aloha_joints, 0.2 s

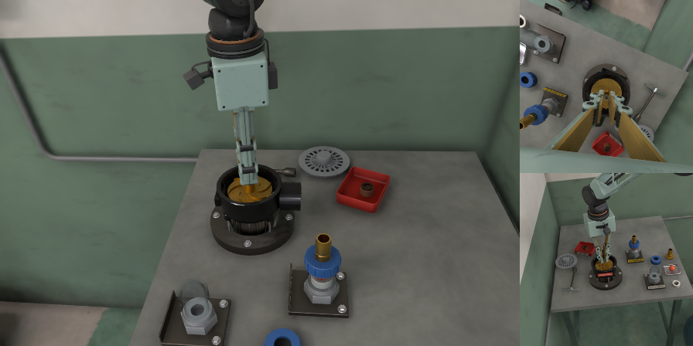R joints -36 63 66 0 51 -157, 830 590 942, 0 0 -100, -23 97 0, 12. Torso joints 257. Camera 941 -37 1426, -11 78 -61, 99 9 -6
[-0.634, 1.100, 1.148, 0.007, 0.894, -2.748, 0.07, 0.257]

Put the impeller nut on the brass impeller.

[-0.634, 1.100, 1.151, 0.007, 0.889, -2.371, 0.00, 0.257]
